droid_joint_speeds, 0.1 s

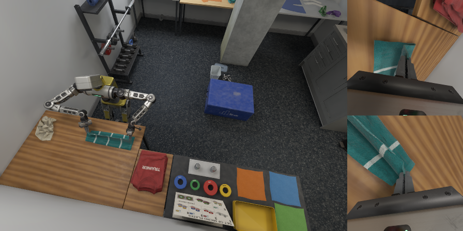R joints 87 40 -108 132 -142 77 -140, 407 -99 898, 58 9 -81, 74 -48 47, 3. L joints 81 94 -101 127 -123 43 -41, 406 361 898, 58 -9 -81, 82 7 57, 3. Torso joints 401. Base. Camera 859 855 2361, -48 -6 -87, -17 98 2

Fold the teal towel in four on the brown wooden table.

[-0.18, -0.08, -0.24, 0.12, -0.51, 0.17, 0.12, 0.99, -0.18, 0.08, -0.21, 0.13, -0.69, -0.20, 0.48, 1.00, 0.000, 0.000, 0.000, 0.00]
